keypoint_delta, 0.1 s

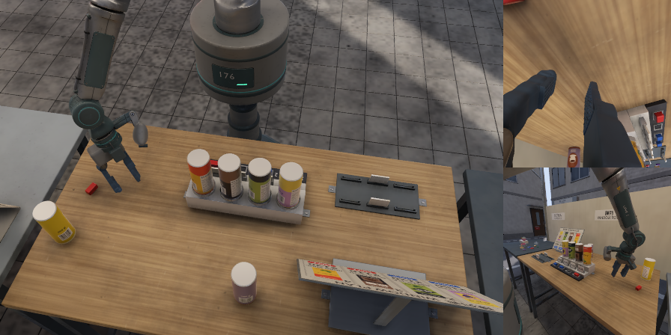R -349 958 655, 27 95 -17, 79 -12 60, 46. Base. Camera 1017, -1 81 58, 100 1 0

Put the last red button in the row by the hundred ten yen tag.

R448511499525492486514492499 B500500500
